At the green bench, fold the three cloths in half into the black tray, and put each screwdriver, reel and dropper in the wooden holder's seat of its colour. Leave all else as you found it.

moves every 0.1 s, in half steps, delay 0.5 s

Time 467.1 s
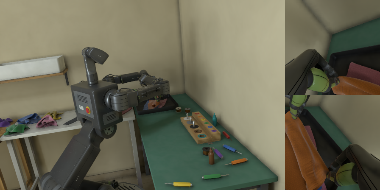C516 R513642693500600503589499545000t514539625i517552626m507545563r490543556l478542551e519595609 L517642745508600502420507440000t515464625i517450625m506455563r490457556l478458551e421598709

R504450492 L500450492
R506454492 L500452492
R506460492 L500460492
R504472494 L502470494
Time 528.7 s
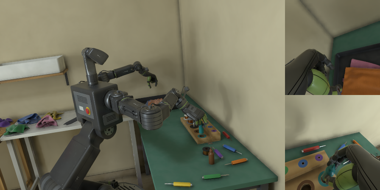C516 R562638552523594525575500433020t516529624i524564625m506564625r490543555l478542551e498594489 L506625740505600499416503446025t515481624i515425625m506457574r490460566l479461560e409591714

R498508500
R498508500
R496508500
R496508500
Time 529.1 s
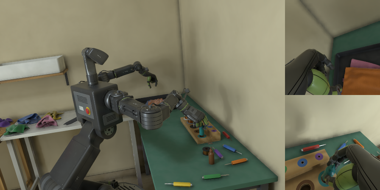C516 R563640552523594525574500433020t516529624i524564625m506564625r490543555l478542551e498594489 L506625740505600499416503446025t515481624i515425625m506457574r490460566l479461560e409591714

R498508500
R498508500e500508500 Le500500502
R498508500
R498506502
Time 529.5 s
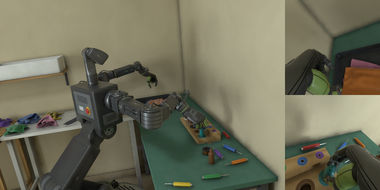C516 R563643552523594525575500433020t516529624i524564625m506564625r490543555l478542551e498593489 L506625740505600499416503446025t515481624i515425625m506457574r490460566l479461560e409591714

R496508500
R496508500
R498508500
R498496500t500508498i499495498
